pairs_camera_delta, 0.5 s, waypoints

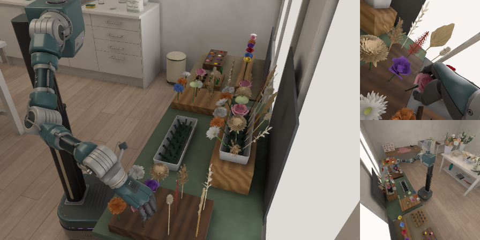R -123 282 872, -2 80 60, 96 18 -22, 30, tips 15 25 124, 21 71 125, 4 69 125, -12 67 122, -28 69 110. Base. Camera 893, 3 -81 -59

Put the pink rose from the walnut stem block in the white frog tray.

position x=+4 y=-77 z=-51 rotation rx=+0.0 ry=-0.1 rz=+0.0 grip=-3 thumb thumb_x=+1 thumb_y=+1 thumb_z=+0 index index_x=+0 index_y=-3 index_z=+0 middle middle_x=+0 middle_y=-1 middle_z=+0 ring ring_x=+0 ring_y=-2 ring_z=+0 little little_x=+0 little_y=-3 little_z=+0
